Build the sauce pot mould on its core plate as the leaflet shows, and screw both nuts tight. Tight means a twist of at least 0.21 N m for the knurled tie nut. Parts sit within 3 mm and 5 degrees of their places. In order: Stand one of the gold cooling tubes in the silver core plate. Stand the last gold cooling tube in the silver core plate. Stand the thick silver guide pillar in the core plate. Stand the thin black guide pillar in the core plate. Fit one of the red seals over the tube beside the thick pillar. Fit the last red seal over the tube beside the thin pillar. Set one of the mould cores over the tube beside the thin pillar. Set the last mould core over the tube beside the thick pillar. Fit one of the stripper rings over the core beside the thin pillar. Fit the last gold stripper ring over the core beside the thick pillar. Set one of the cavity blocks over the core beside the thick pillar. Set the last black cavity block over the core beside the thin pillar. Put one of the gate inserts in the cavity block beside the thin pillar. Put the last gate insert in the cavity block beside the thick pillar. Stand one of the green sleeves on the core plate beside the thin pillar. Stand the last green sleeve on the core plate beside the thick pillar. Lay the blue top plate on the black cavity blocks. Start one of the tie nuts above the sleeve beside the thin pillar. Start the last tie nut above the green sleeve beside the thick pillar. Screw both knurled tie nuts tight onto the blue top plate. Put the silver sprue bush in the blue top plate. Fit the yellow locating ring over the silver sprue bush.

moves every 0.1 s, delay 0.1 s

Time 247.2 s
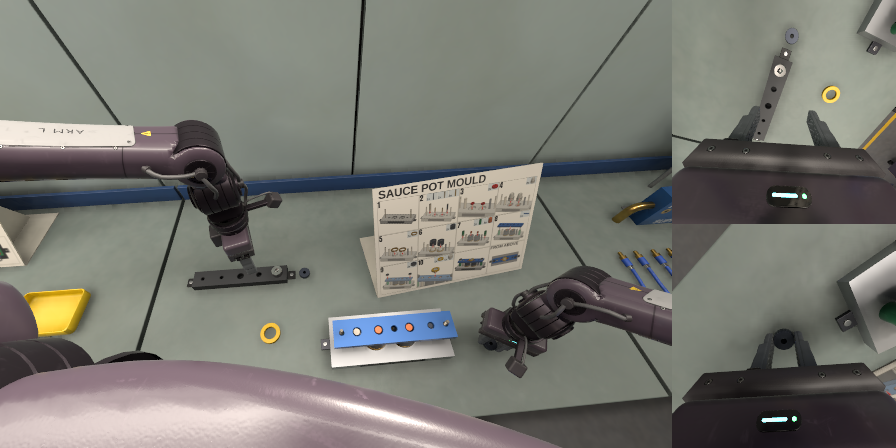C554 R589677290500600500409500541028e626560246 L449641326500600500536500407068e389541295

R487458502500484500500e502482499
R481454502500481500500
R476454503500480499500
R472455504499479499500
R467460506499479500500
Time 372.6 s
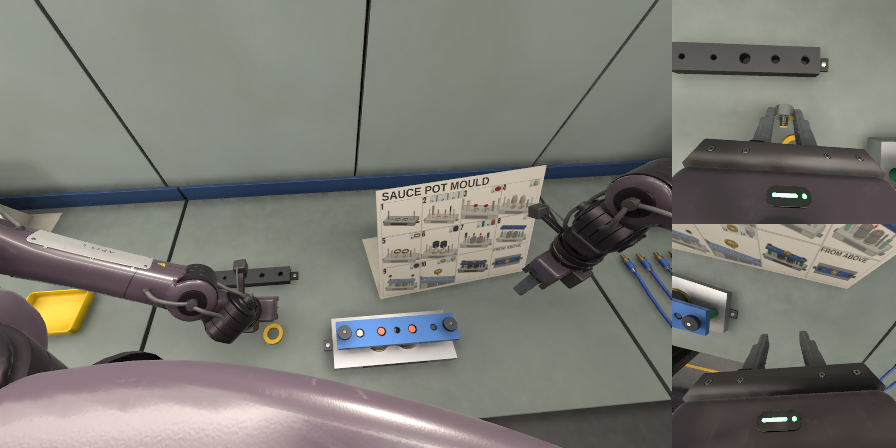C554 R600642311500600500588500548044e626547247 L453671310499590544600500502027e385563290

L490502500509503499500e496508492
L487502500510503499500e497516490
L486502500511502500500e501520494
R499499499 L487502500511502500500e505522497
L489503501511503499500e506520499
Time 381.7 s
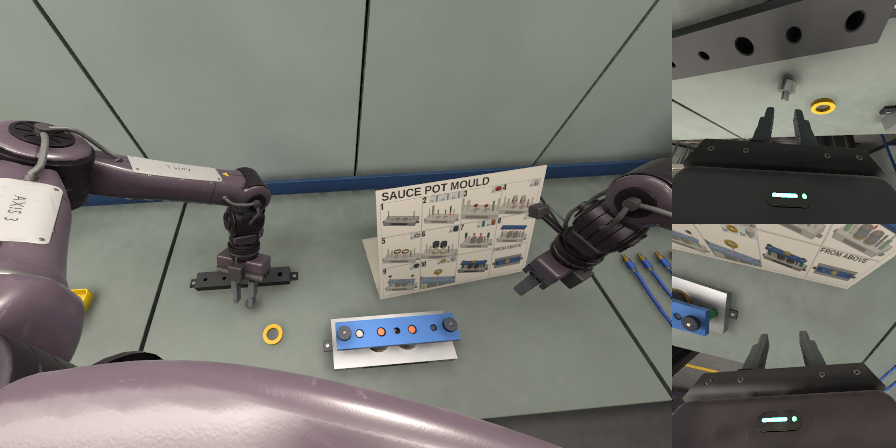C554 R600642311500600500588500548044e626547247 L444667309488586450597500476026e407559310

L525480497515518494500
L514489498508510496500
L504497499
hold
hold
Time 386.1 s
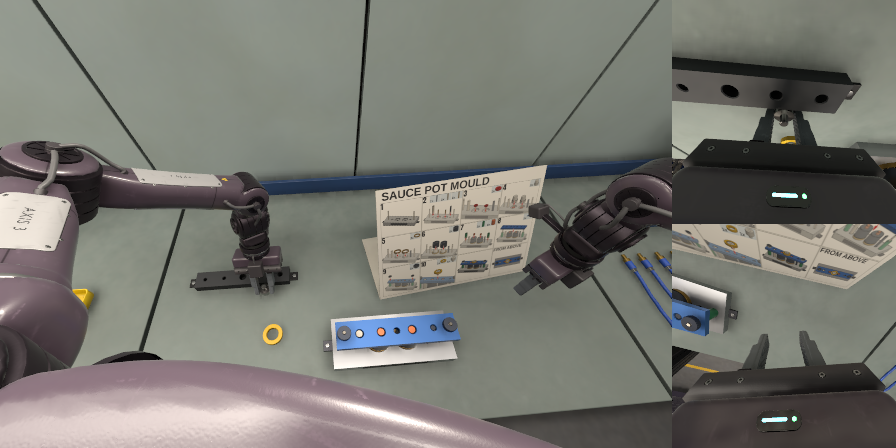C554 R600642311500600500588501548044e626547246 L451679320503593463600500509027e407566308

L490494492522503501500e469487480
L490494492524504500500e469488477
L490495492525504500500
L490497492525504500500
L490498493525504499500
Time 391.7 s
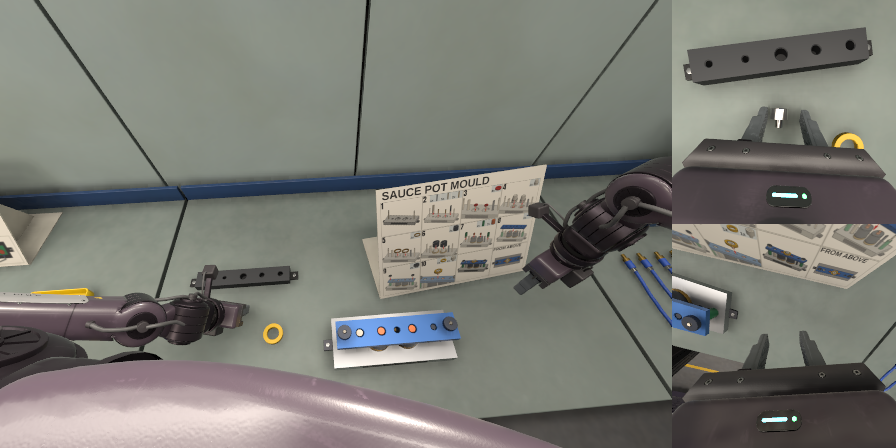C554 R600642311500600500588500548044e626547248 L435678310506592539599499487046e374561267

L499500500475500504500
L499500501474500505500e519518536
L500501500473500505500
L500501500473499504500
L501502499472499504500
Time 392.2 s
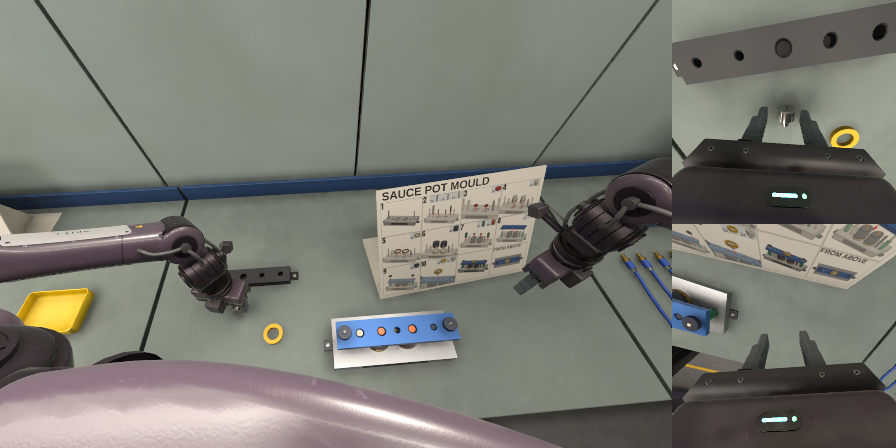C554 R600642311500600500588500548044e626547247 L434678310499600495599500486046e381569281

L502502499472500504500e541519542
L502503498473500504500e548512545
L502503499476500504500e551504542
L501502499481500503500e550499537
L500501500488500502500
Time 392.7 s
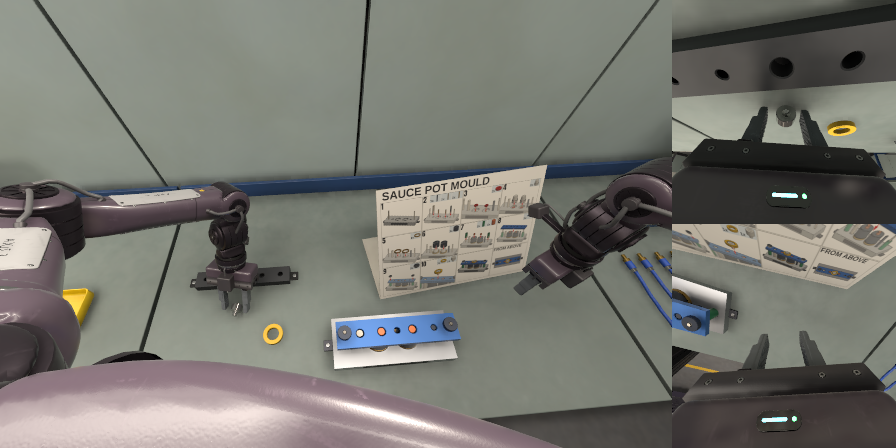C554 R600642311500600500588500548044e626547247 L434680309493584446599500487046e402576302

L499500501494500501500e523501512
hold
L499500499
Le506498504
L500501499
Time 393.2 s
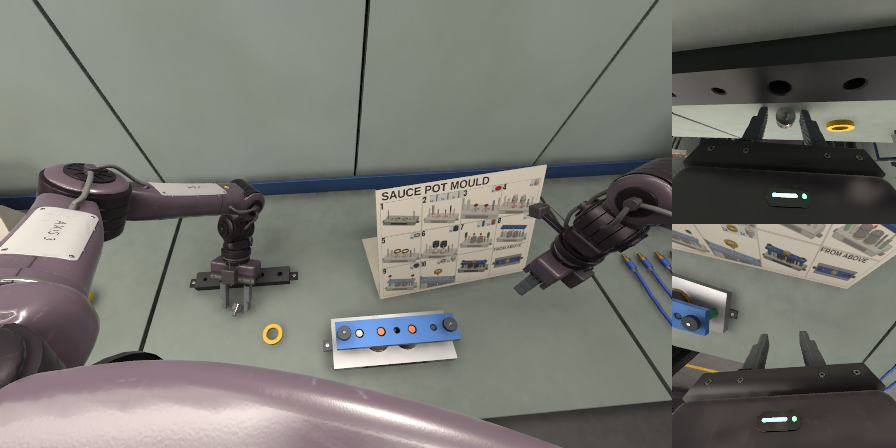C554 R600642311500600500588500548044e626547247 L434680309492577436599500487046e412575309

hold
hold
L500499498
hold
L499499499500500500470
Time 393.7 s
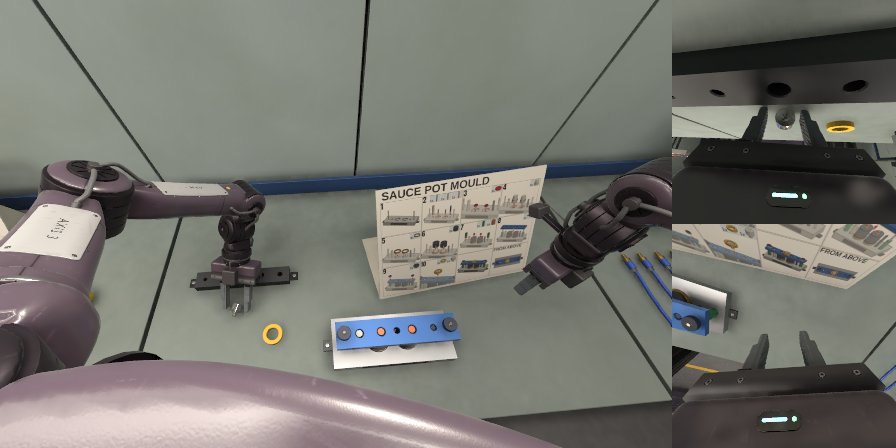C554 R600642311500600500588500548044e626547247 L434680309492577436599500487046e412574309

L500499499e506498503
L502500499e507497504
Le506498503
hold
hold
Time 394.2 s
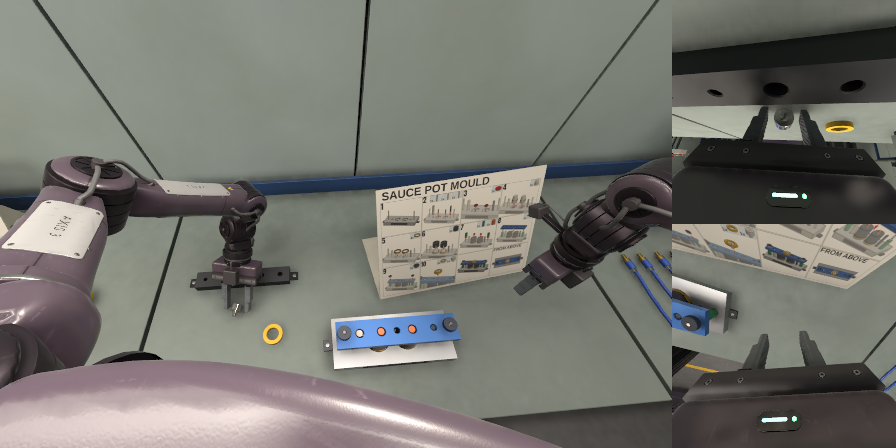C554 R600642311500600500588500548044e626547247 L435680309492577436599500487037e414573310

hold
hold
hold
L500494499
L502488498e499490502
L506481498502502500500e497479503
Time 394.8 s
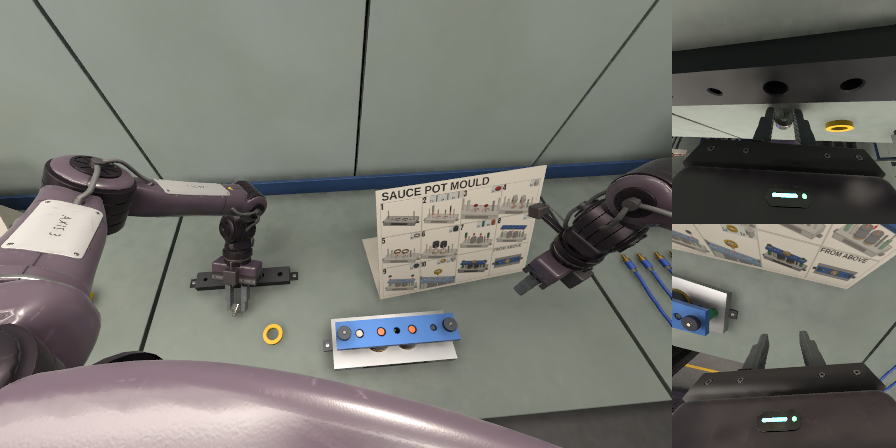C554 R600642311500600500588500548044e626547247 L435680309492577436599500487027e413573310

L510476497505506499500e495473504
L516474497510512497500e490473501
L521474496515517496500e487474497
L524475496517519494500e488478496
L527477497516519493500
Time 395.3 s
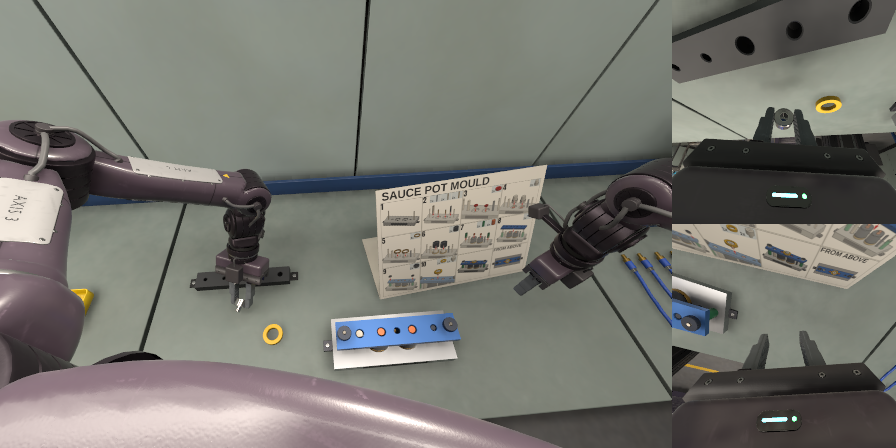C554 R600642311500600500588501548044e626547247 L442667308485586451595500470027e407559310

L529479496515519492500
L531479496515520490500
L533481496515520489500
L534482495514519488500
L535483494512519486500
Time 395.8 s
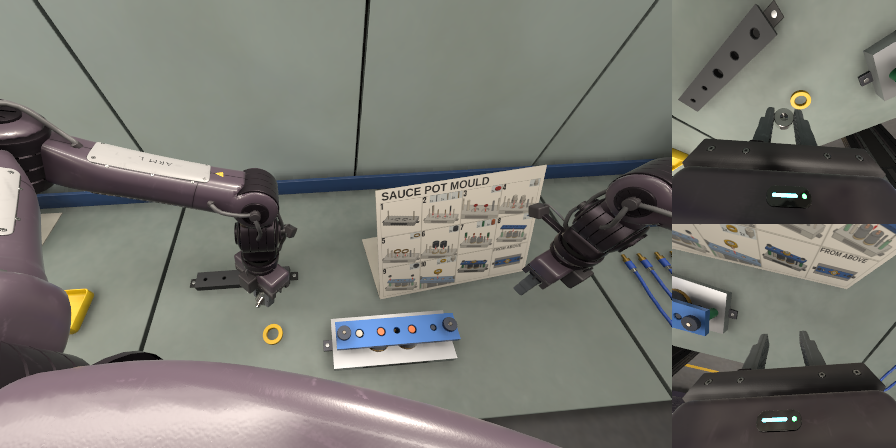C554 R600642311500600500588501548044e626547247 L459655307488598486577500436027e404551308

L536484494511519486500
L537485493511519485500
L538486492510520484500
L538487492508520483500
L539488491507519483500
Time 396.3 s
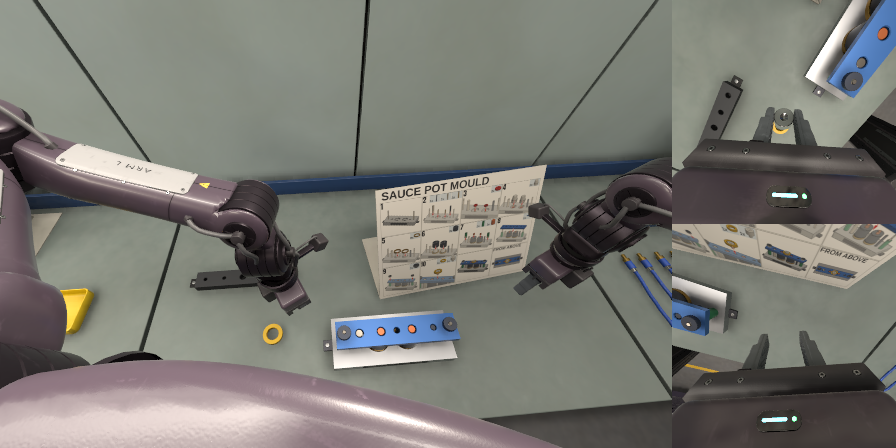C554 R600642311500600500588500548044e626547247 L480647304515599508548500412027e402550307

L540489490506519482500
L540490489504520481500
L540492489502520481500
L540493488501520481500
L540495487501520481500e505512503
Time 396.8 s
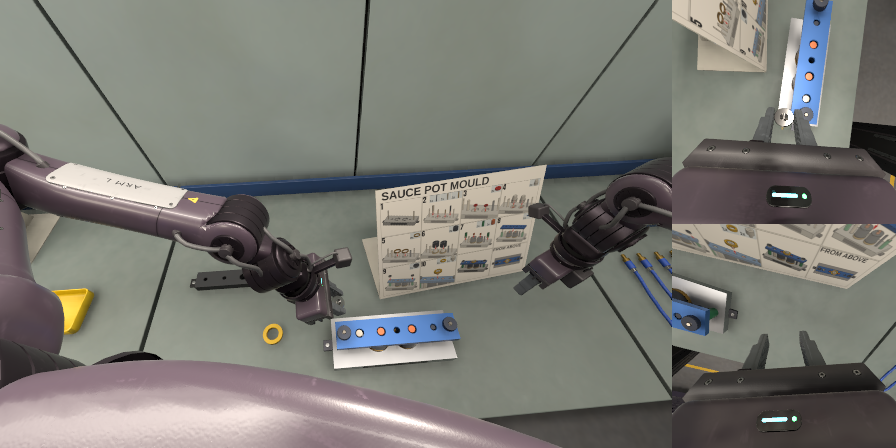C554 R600642311500600500588500548044e626547247 L503641300550587505512499401027e398555304

L539497487499519481500e511514506
L539502487497517483500e519516511
L538507487497515485500
L532513489498509491500
L524517492
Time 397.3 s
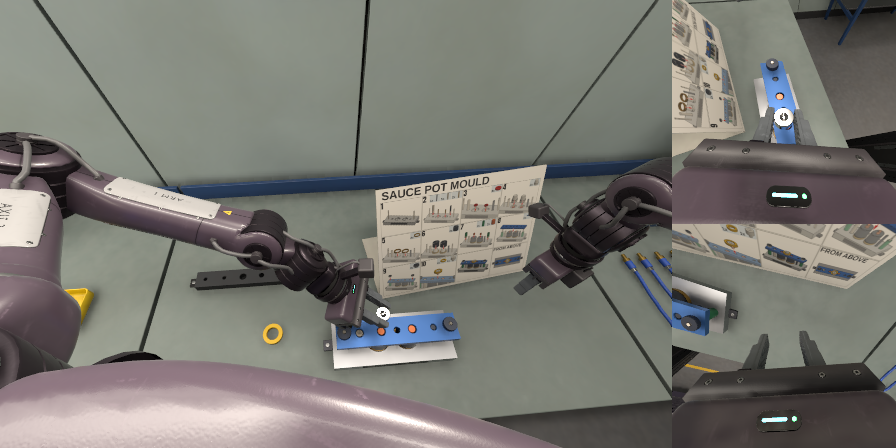C554 R600642311500600500588500548044e626547247 L525641293573566483477500403027e406564309

L514516495
L505513497
L500509498
L499505499
hold
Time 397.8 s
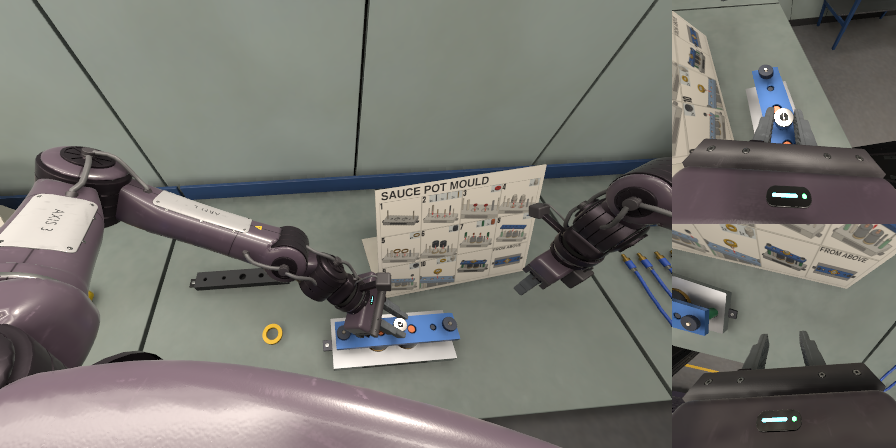C554 R600642311500600500588500548044e626547247 L533649291574564481475500403027e414570311

hold
hold
L498500499
L498501500
L498502500
L498503499
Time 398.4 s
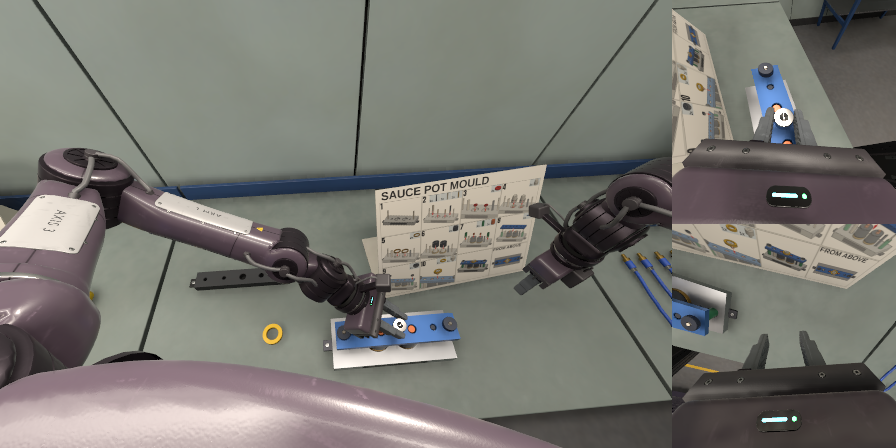C554 R600642311500600500588501548044e626547247 L533650291574564481475500403027e414571311

L498504499
L499505499
L499505499
L499504499
L499504499
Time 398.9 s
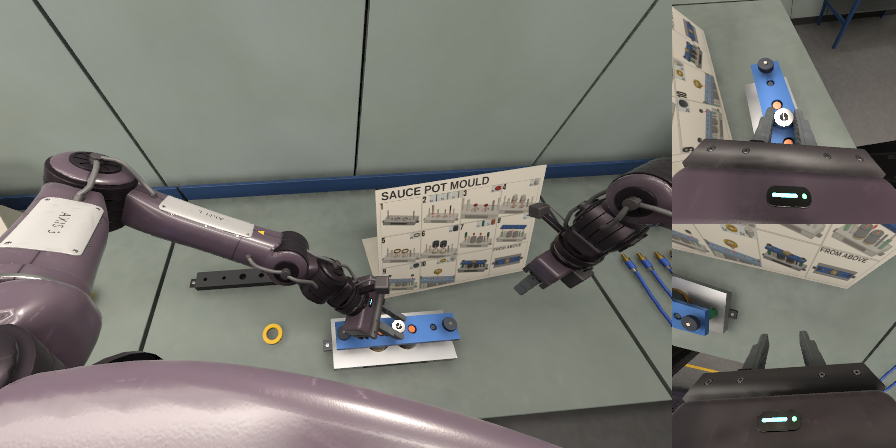C554 R600642311500600500588501548044e626547247 L533653291574564480475500403027e414572311

L499505499
L499505499
L498505499
L498503499
hold
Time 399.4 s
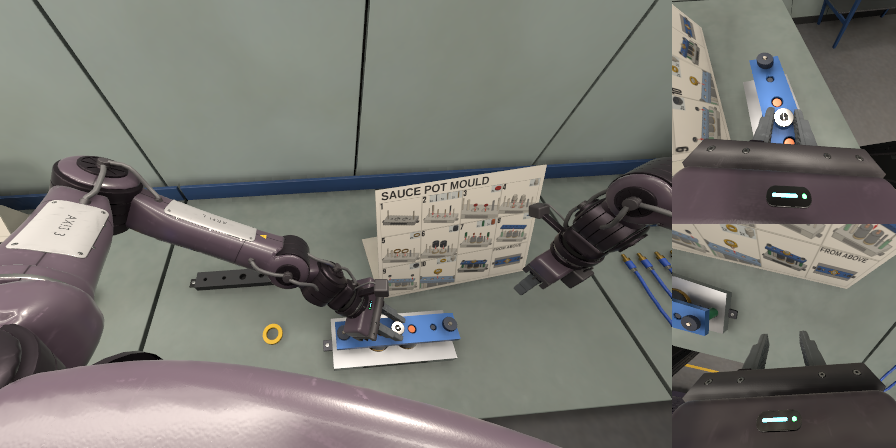C554 R600642311500600500588501548044e626547247 L533656291574564480475500403027e415574311

hold
L499499499500500500500
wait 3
L499499499500500500540
L499499499500500500540
L499499499500500499540
L499499499500500499540
L498500499500500500540
L498500500500500500527
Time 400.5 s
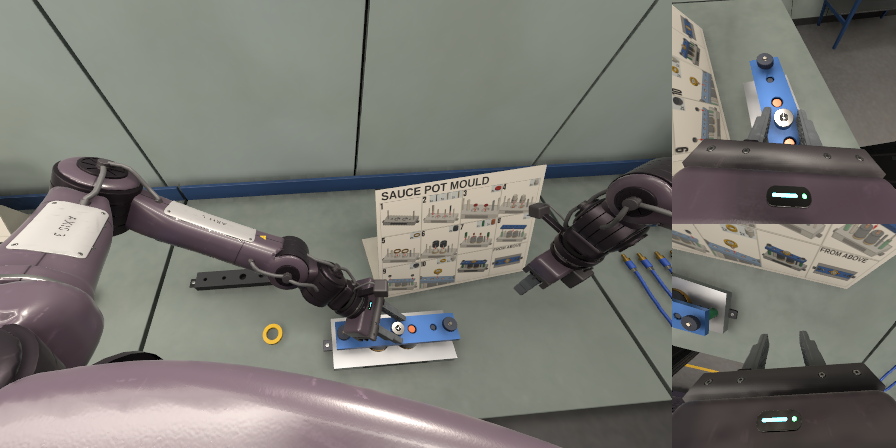C554 R600642311500600500588501548044e626547247 L533656291575564480475500403044e415574311

L499500500
hold
L499496499
L498489499501500501500
L493482500
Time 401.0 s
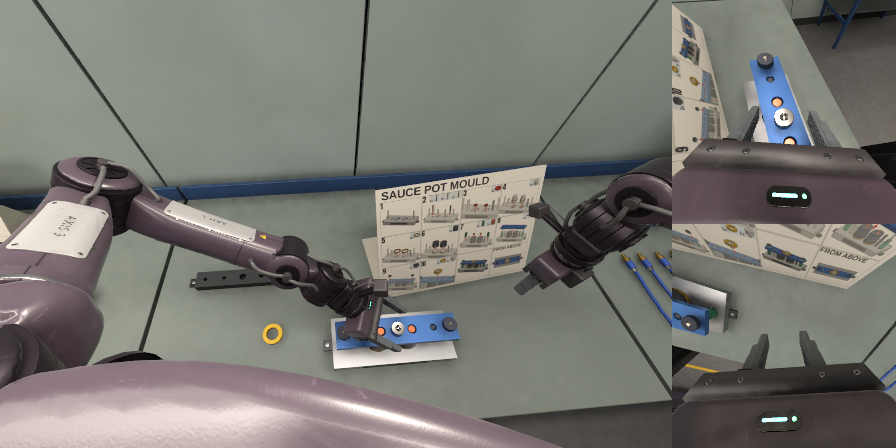C554 R600642311500600500588501548044e626547247 L533655291575564480475500403071e415574311

L482479500
L468482502501501503500
L455488504503501511500
L446495504505501519500
L443501504506501522500e485470495
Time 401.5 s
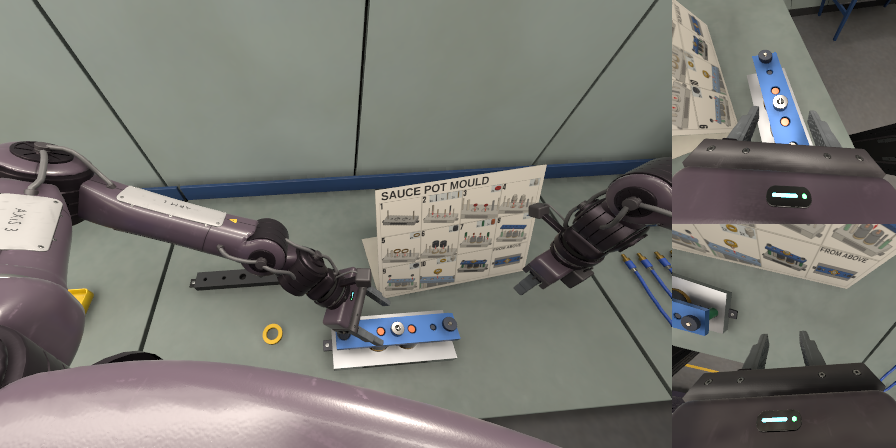C554 R600642311500600500588501548044e626547247 L520646292569570482474501403071e404564307

L442505504506501522500e490474495
L443510503506501523500
L444517501507501523500
L445525500507501523500
L448529500507501522500
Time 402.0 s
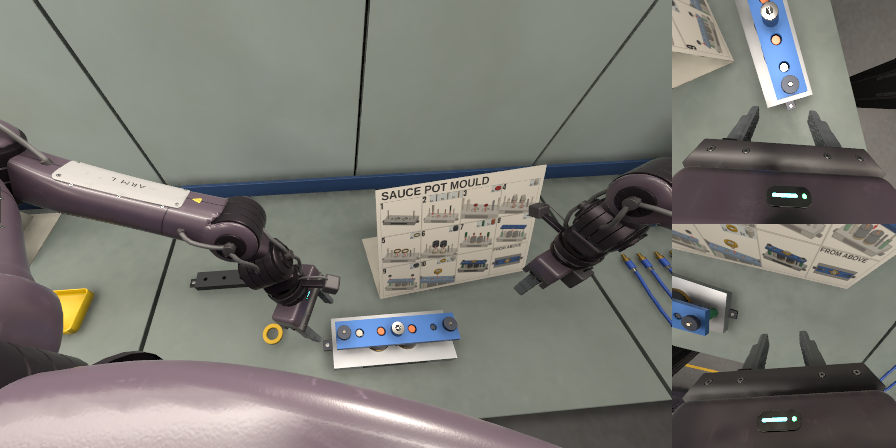C554 R600642311500600500588501548044e626547247 L489651294534594491473500404071e398553304

L451533501507501522500e516514510
L456533501506501519500e511520507
L464529499503501511500e496522494
L473523499e485515487
L483517499
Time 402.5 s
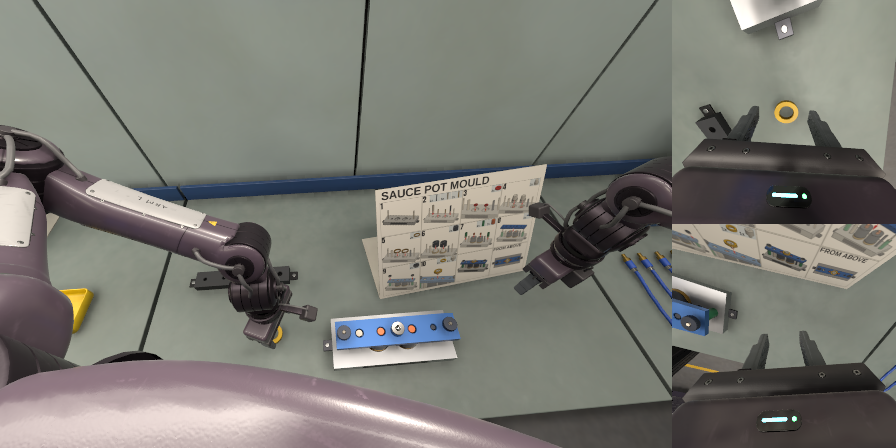C554 R600642311500600500588501548044e626547247 L464667294500600500471500404071e400560305

L492512499
L497508499
hold
hold
L500500499
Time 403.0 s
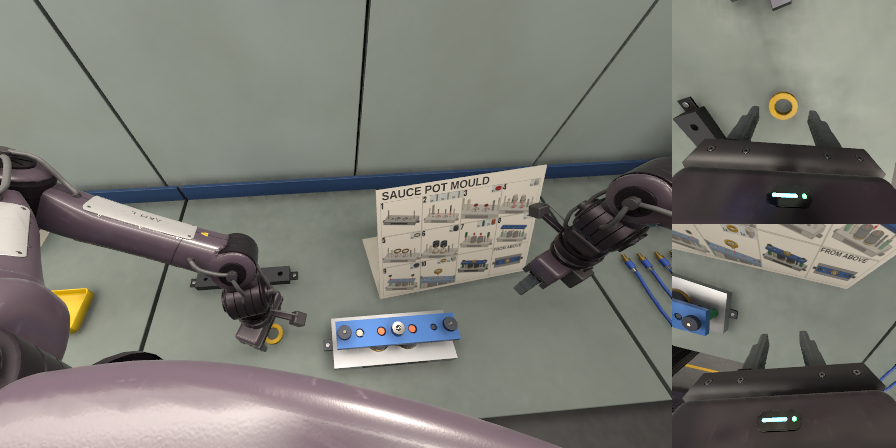C554 R600642311500600500588500548044e626547247 L460674294500600500471500404071e398563303

hold
hold
L500507499e500507499
L500515499e500514497
L499515500e501512498
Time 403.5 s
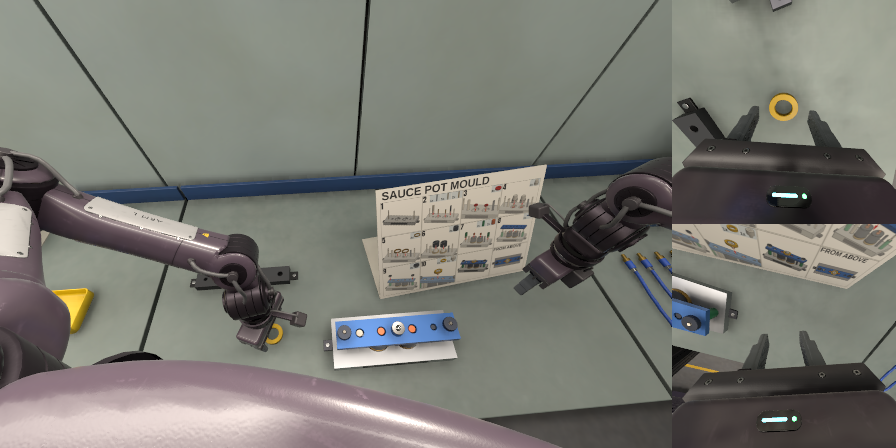C554 R600642311500600500588500548044e626547247 L460675294500600500471500404071e397564302

L499512500
L499507499
L499504499
hold
hold
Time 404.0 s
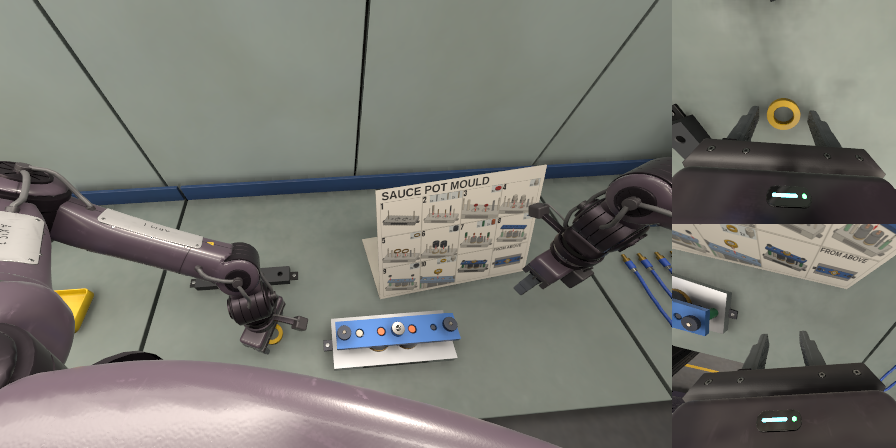C554 R600642311500600500588500548044e626547247 L460681294500600500471500404071e398568302

hold
L500500499500500500466
hold
hold
hold
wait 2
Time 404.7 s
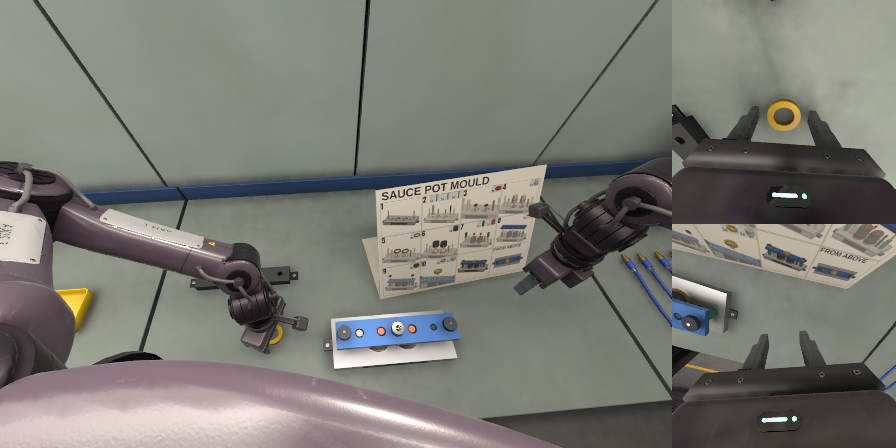C554 R600642311500600500588500548044e626547247 L460681294500600500471500404071e398568302

hold
hold
hold
hold
L501495499
L503487499
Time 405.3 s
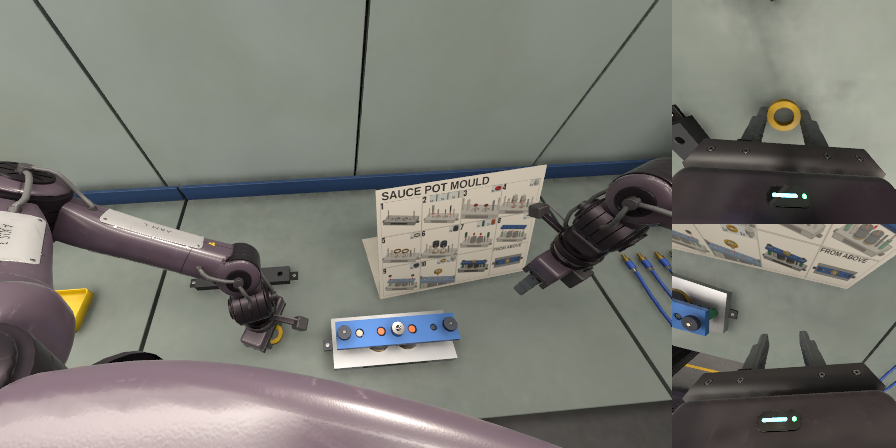C554 R600642311500600500588500548044e626547247 L460681294500600500471500404047e398568302

L510479499500501500500
L520473498
L527468497500502500500
L531464497500503500500
L533463495
